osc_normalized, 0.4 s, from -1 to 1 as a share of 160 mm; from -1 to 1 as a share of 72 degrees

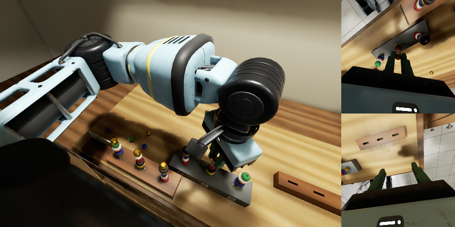R 389 -318 962, -1 0 -100, -1 -100 0, 70. L 390 8 934, 1 0 -100, 70 72 0, 17. Base. Camera 199 35 1268, 61 30 -74, 45 -90 0

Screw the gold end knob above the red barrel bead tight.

[0.000, 0.000, 0.000, 0.000, 0.000, 0.000, -0.28, -0.002, -0.001, 0.000, 0.001, -0.002, 0.027, 1.00, 0.000, 0.000, 0.000]
